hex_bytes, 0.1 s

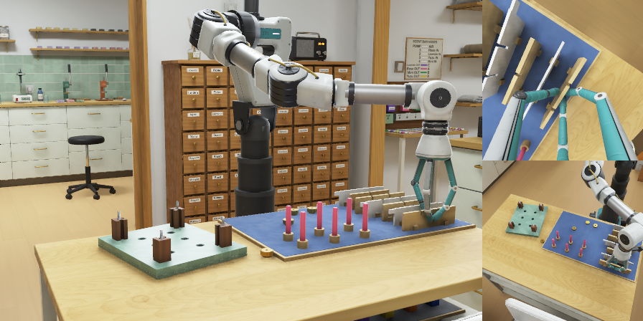R 464 346 1296, 0 100 0, 44 0 -90, 7, tips 0 -13 200, 8 5 199, -6 4 200. Base. Camera 1145, 0 16 99, 100 0 0

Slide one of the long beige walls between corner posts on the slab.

800800800800800800FFF8008397EA7BD7DA7E78387DC7E5800800800
